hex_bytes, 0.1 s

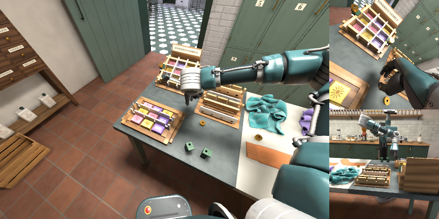R 120 444 416, 1 100 -1, 45 0 89, 21, tips 15 29 124, 23 65 125, 6 65 125, -10 40 66, -21 39 60. Base. Camera 554, 0 78 63, 100 0 0

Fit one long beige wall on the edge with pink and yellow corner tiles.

72F8CB808800800800C92800800800800800800800800800800800800800800800800800800
